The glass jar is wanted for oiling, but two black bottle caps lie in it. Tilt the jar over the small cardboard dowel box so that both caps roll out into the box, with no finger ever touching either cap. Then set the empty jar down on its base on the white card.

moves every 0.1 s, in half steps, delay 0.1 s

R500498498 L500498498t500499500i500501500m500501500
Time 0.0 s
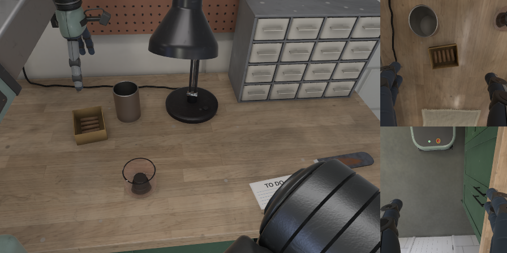C545 R516597268500600500490500599126t500425646i512574647m488574647e498546254 L438605408500600500510500401126t500575645i512426647m488426647e433552385

L504504490500502494500t500488500i500512500m500512500
L508512476502506486500t500492503i500506502m500506502
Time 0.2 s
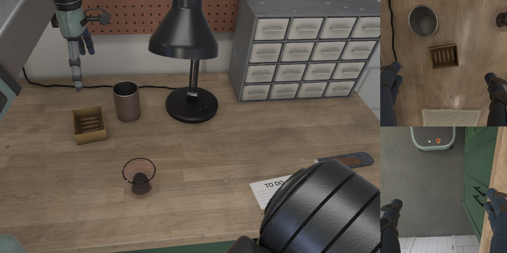C545 R516597268500600500490500599126t500425646i512574647m488574647e498546254 L438605408500600500510500401126t500574646i512427647m488427647e433552385

L513524460502512476500t500497500i500503500m500503500
L515534446502516468500t500499499i500503499m500503499
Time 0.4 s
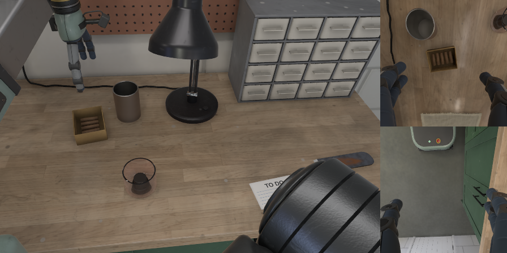C545 R516597269500600500490500599126t500425646i512574647m488574647e498545254 L439607406505600500508500400117t500567647i512433648m488433648e431553383

R502500498 L519540440503518464500t500500498i500502499m500502499
L521540438501518462500t500498499i500503499m500503499
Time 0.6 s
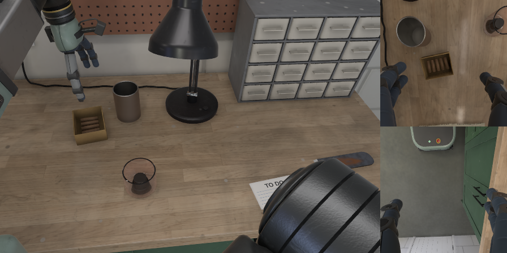C545 R516597268500600500490500599126t500425646i512574647m488574647e498545254 L440610401516599500503500400114t500567646i512435647m488435647e428556378

L521540440501516460500t500497500i500501500m500501500
L521542442499516460500t500488503i500510502m500510502
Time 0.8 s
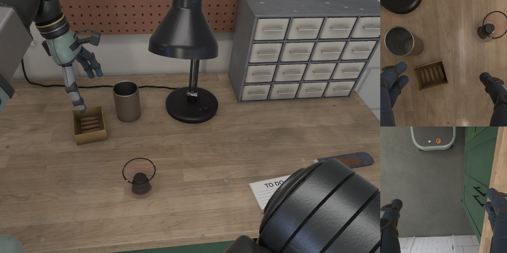C545 R516597268500600500490500599126t500425646i512574647m488574647e498546254 L442614395528596499497500400112t500566646i512436647m488436647e423561373

L521542444497516460500t500499500i500501500m500501500
L523542446497518460500t500494501i500506501m500506501
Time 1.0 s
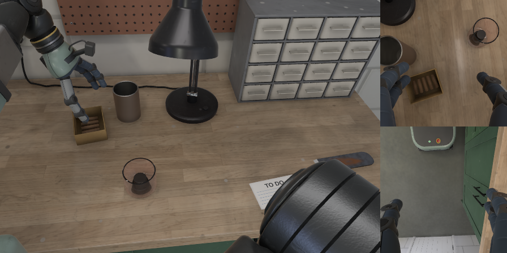C545 R516597268500600500490500599126t500425646i512574647m488574647e498546254 L444618390540592497492500400102t500560647i512441648m488441648e419566368

L523542448495518460500t500504499i500497499m500497499
L523544450495516460500t500503499i500497499m500497499
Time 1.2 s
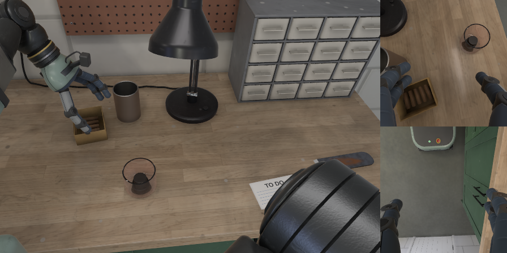C545 R516597268500600500490500599126t500425646i512574647m488574647e498546254 L447622385551586493486500401101t500560647i512441648m488441648e415572365

L523544452493516460500
L525544452493516460500
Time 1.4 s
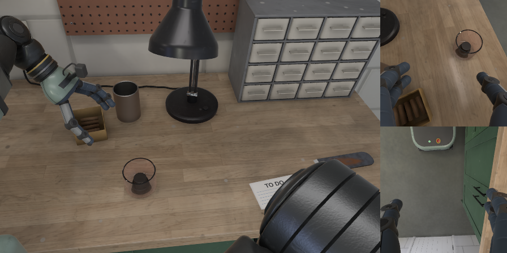C545 R516597268500600500490500599126t500425646i512574647m488574647e498546254 L449626380561579488481500402106t500563646i512439647m488439647e412579363

L525544452491516460500
L525544454491516462500
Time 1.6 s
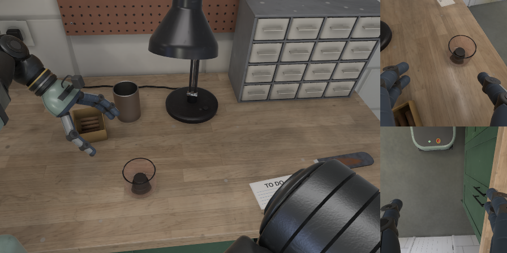C545 R516597268500600500490500599126t500425646i512574647m488574647e498546254 L451630376570570483476500403108t500563646i512438647m488438647e409586361

L523542458491514464500
L523538462490512466500
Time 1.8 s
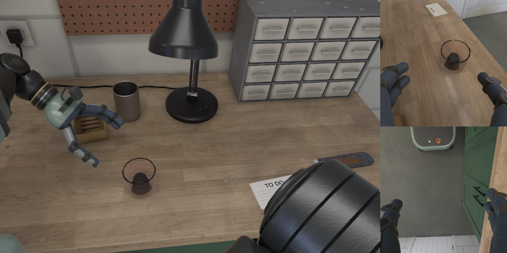C545 R516597268500600500490500599126t500425646i512574647m488574647e498546254 L454634372577560477471500404108t500563646i512438647m488438647e408593361

L520534468490512472500
L516526474492510476500
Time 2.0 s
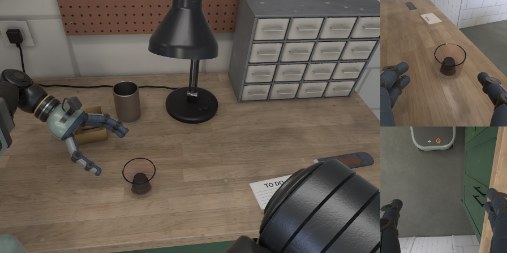C545 R516597268500600500490500599126t500425646i512574647m488574647e498546254 L456638368582551472468500405108t500563646i512438647m488438647e407601360

L510516482494506484500
hold
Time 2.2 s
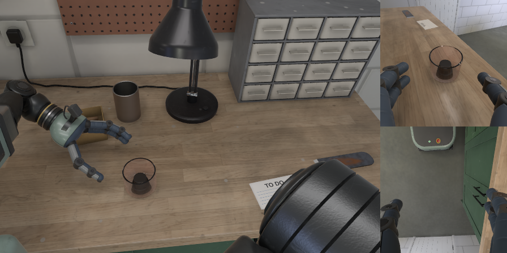C545 R516597268500600500490500599126t500425646i512574647m488574647e498546254 L457640366584544469465501406108t500563646i512438647m488438647e407606361

L502500496
hold
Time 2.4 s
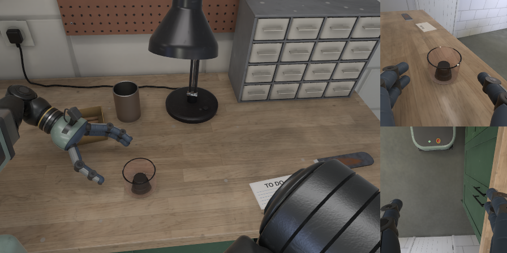C545 R516597268500600500490500599126t500425646i512574647m488574647e498546254 L457641365585542468464500407108t500563646i512438647m488438647e406609361

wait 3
L502498498
hold
hold
L506500496t500499500i500501500m500501500
L524514488t500494500i500505500m500505500
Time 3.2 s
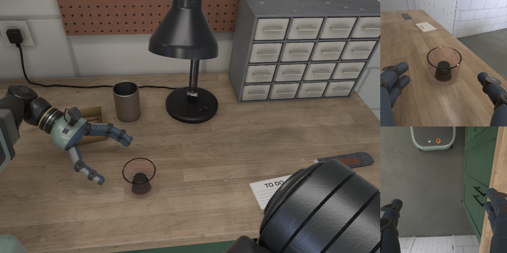C545 R516597268500600500490500599126t500425646i512574647m488574647e498546254 L458641365585542468464500407108t500563646i512438647m488438647e407609361

L546530481
L562542475i500505500m500505500
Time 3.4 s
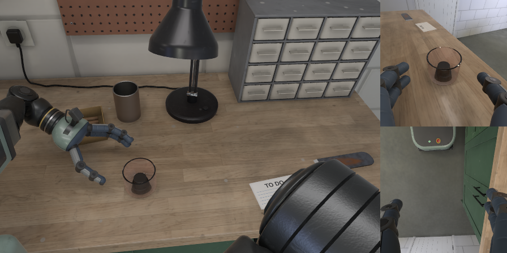C545 R516597268500600500490500599126t500425646i512574647m488574647e498546254 L459641365585542468464500407105t500561646i512440647m488440647e408609360

L568546473i500505500m500505500
L556540477i500505500m500505500
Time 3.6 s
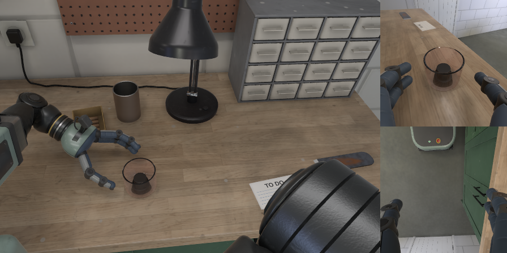C545 R516597268500600500490500599126t500425646i512574647m488574647e498546254 L464645363585542468464500407098t500558646i512443647m488443647e412612358

L540528485t500502500i500501500m500501500
R500498498 L522514492t500493500i500506500m500506500
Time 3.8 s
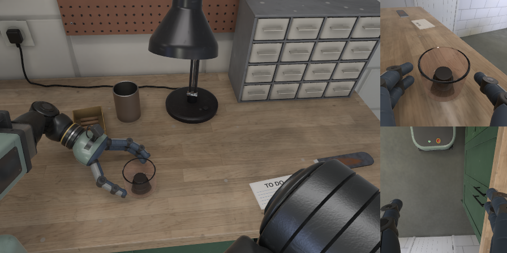C545 R516597268500600500490500599126t500425646i512574647m488574647e498546254 L470650360585542468464500407094t500557646i512446647m488446647e416616356

Lt500496499i500501500m500501500
Lt500494500i500505500m500505500
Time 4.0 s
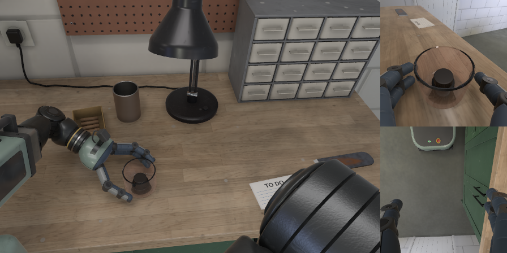C545 R516597268500600500489500599126t500425646i512574647m488574647e498546254 L473651359585542468464500407093t500557646i512447647m488447647e418617356

L500498498t500500499i500499500m500499500
Lt500501500
Lt500497500i500505500m500505500
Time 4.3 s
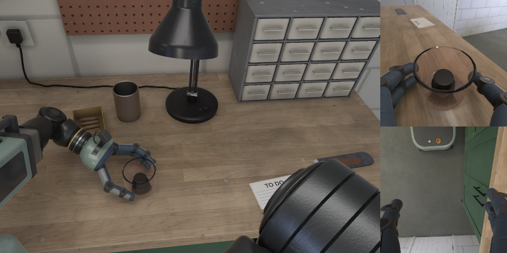C545 R516597268500600500490500599126t500425646i512574647m488574647e498545254 L473652359585542468464500407086t500553645i512449647m488449647e418617355

Lt500490500i500505500m500505500
Lt500495500i500505500m500505500
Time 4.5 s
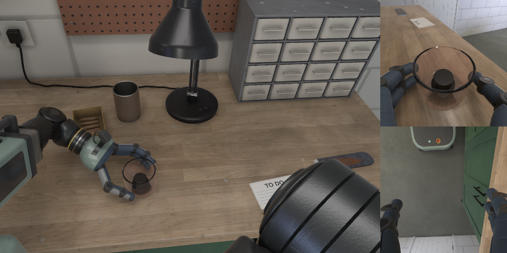C545 R516597268500600500490500599126t500425646i512574647m488574647e498545254 L473652359585542468464500407083t500551646i512451647m488451647e418617355

Lt500497500i500505500m500505500
Li500505500m500505500
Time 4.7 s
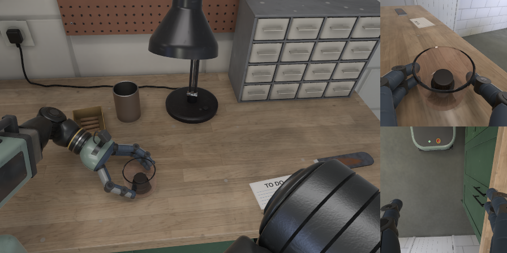C545 R516597268500600500490500599126t500425646i512574647m488574647e498545254 L473652359585542468464500407076t500547645i512454647m488453647e418617355

Lt500502500m500499500
Lt500497500m500502500
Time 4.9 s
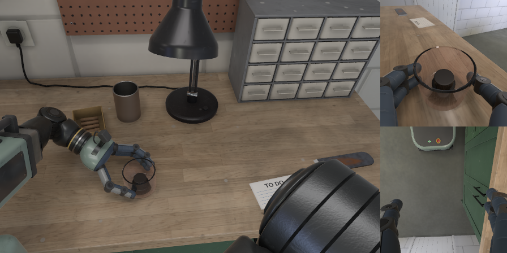C545 R516597268500600500490500599126t500425646i512574647m488574647e498545254 L473652359585542468464500407075t500548646i512456647m488455647e418617355

Lt500491500i500505500m500506500
Lt500486499i500508499m500511499
Lt500488499i500509499
Lt500486499i500512499m500513499
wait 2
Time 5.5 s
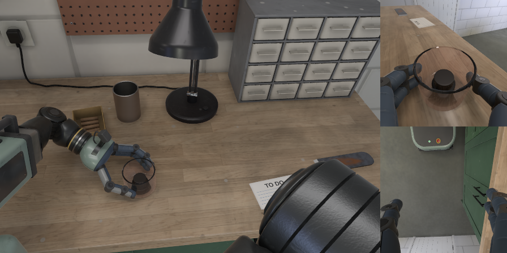C545 R516597268500600500490500599126t500425646i512574647m488574647e498546254 L473652359585542468464500407072t500546646i512458646m488456646e418617355

L498478502498498502500
L492458508496496506500
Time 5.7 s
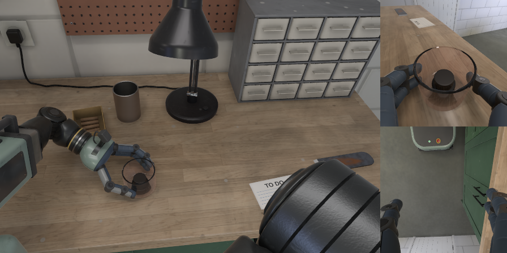C545 R516597268500600500490500599126t500425646i512574647m488574647e498545254 L473652359585542468464500407071t500546646i512458646m488456646e418617355

L480440522490488510500
L468436534486480516500
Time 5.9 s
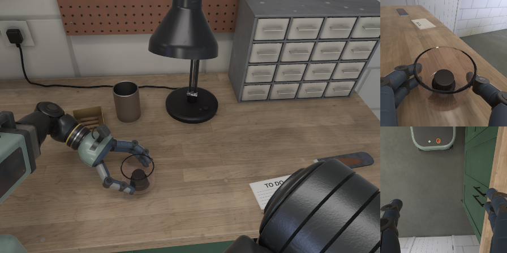C545 R516597268500600500490500599126t500425646i512574647m488574647e498546254 L472647361584544469466498406071t500546646i512458646m488456646e418614356

L459442541480474518500
L457452543478470520500
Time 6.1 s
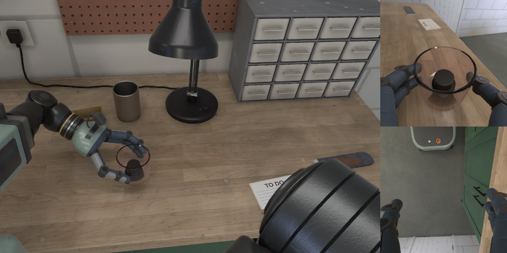C545 R516597268500600500490500599126t500425646i512574647m488574647e498545254 L469642364584547472473491404071t500546646i512458646m488456646e416609356

L457462543476468520500
L457468541478468520500
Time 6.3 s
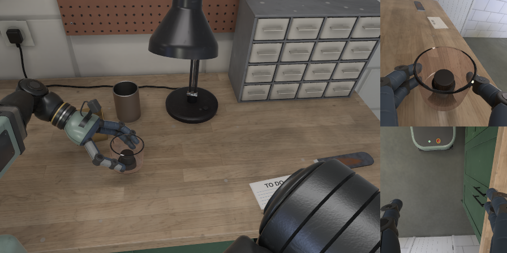C545 R516597268500600500490500599126t500425646i512574647m488574647e498546254 L465638368583550477483483403071t500546646i512458646m488456646e413604358

L457472539476468520500
L457476537476468518500
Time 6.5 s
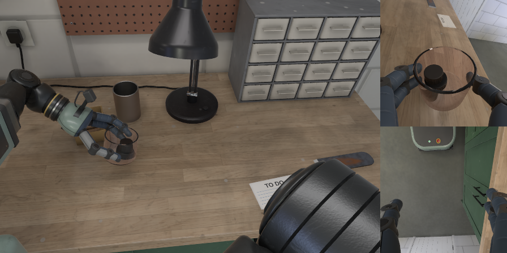C545 R516597268500600500490500599126t500425646i512574647m488574647e498546254 L461635373582554481495475403071t500546646i512458646m488456646e411600359

L459480535476468518500
L460482533476466516500
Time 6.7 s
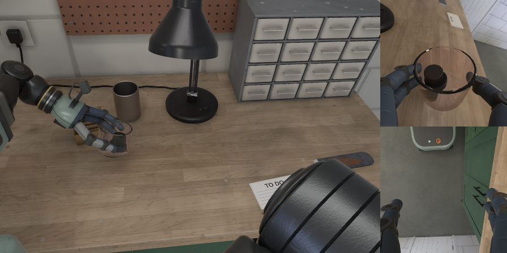C545 R516597268500600500490500599126t500425646i512574647m488574647e498545254 L457633376581557485506467406071t500546646i512458646m488456646e408596360

L462484531476466516500
L464486529474466514500
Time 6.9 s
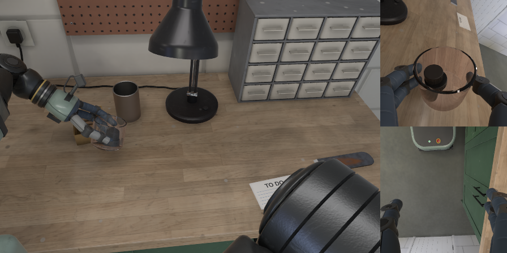C545 R516597268500600500490500599126t500425646i512574647m488574647e498545254 L453632380579561489518461410071t500546646i512458646m488456646e406594361

L464490525474466512500
L466490524474466512500
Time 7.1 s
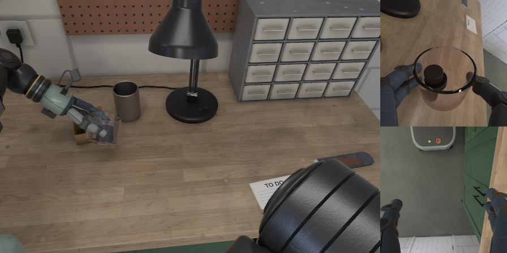C545 R516597268500600500490500599126t500425646i512574647m488574647e498545254 L449631383577563492529454416071t500546646i512458646m488456646e404592362

L466492522474466510500
L468492520474464510500
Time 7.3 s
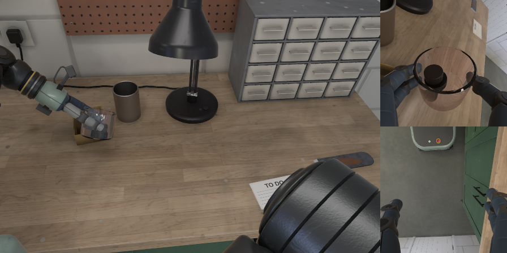C545 R516597268500600500490500599126t500425646i512574647m488574647e498545254 L446631385575566495540449424071t500546646i512458646m488456646e402590363

L468494518476464508500
L470496516476464508500
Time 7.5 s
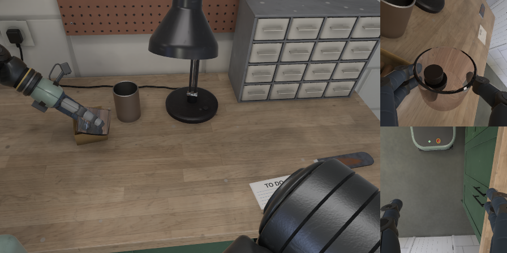C545 R516597268500600500490500599126t500425646i512574647m488574647e498545254 L443630387574567498550444434071t500546646i512458646m488456646e401589363

L472498512476468504500
L476498508478470504500
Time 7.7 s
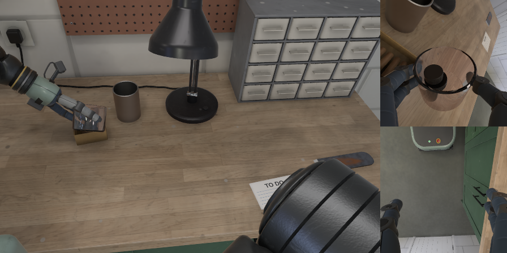C545 R516597268500600500490500599126t500425646i512574647m488574647e498545254 L440630389572569501558440444071t500546646i512458646m488456646e399588363

L480498506482476502500
L486498502488480502500
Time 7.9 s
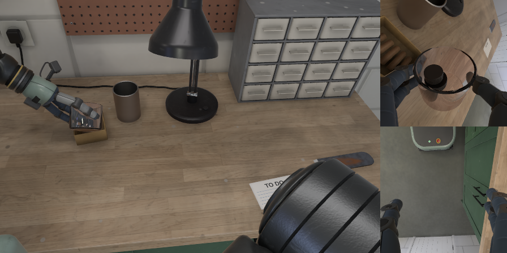C545 R516597269500600500490500599126t500425646i512574647m488574647e498545254 L438630390571570503563437454071t500546646i512458646m488456646e398588363

hold
L498498498498494500500
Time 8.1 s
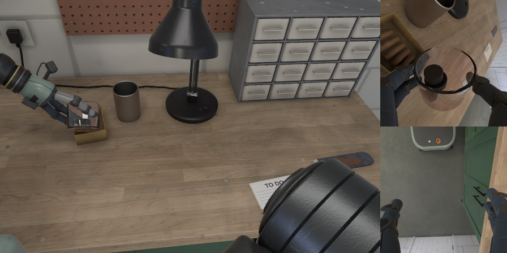C545 R516597268500600500490500599126t500425646i512574647m488574647e498545254 L436631390571570505566436460071t500546646i512458646m488456646e397587363

hold
hold
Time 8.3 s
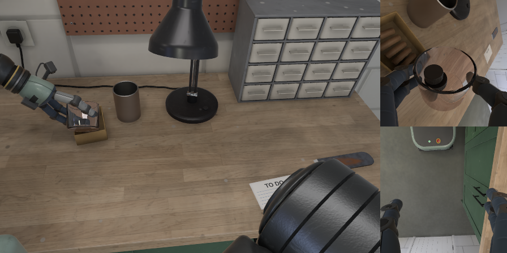C545 R516597268500600500490500599126t500425646i512574647m488574647e498545254 L436631390571570505566436462071t500546646i512458646m488456646e397587362

L502498500490496502500
L504500502482492502500
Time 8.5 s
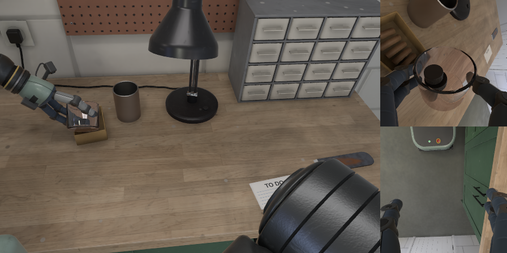C545 R516597268500600500490500599126t500425646i512574647m488574647e498545254 L436631390571570505566436462071t500546646i512458646m488456646e396588362

L506502506472486502500
L508506508466480500500
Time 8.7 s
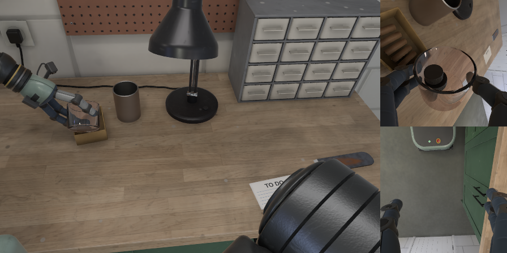C545 R516597268500600500490500599126t500425646i512574647m488574647e498545254 L436631391570571503568434469071t500546646i512458646m488456646e397587363

L506508508460478499500
L506508508460478497500
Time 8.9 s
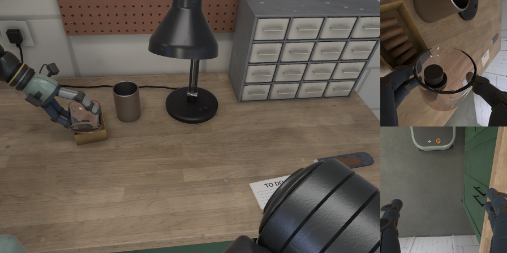C545 R516597268500600500490500599126t500425646i512574647m488574647e498545254 L437632391570571499570431481071t500546646i512458646m488456646e397588366

L504508510460480497500
L504508512460480495500
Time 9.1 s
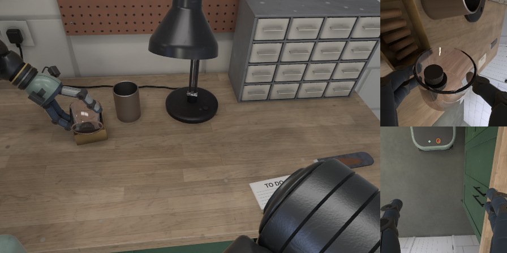C545 R516597268500600500490500599126t500425646i512574647m488574647e498545254 L438633392571570495570429495071t500546646i512458646m488456646e397589369

L502508514458480495500
L502508514460482493500
